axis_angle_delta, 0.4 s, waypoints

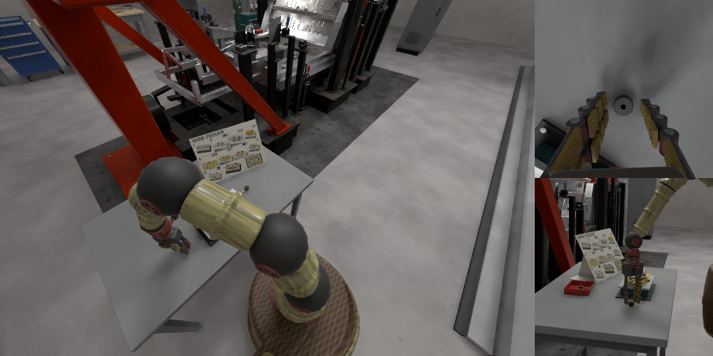R 527 252 38, -1 1 -100, 70 71 0, 45. Base. Camera 35 144 923, 47 -42 -77, -66 -75 1

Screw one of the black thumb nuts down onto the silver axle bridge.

position: 0.0 -0.1 -1.3; rotation: 0.34 -0.91 0.25 0.2; gripper: 1.8
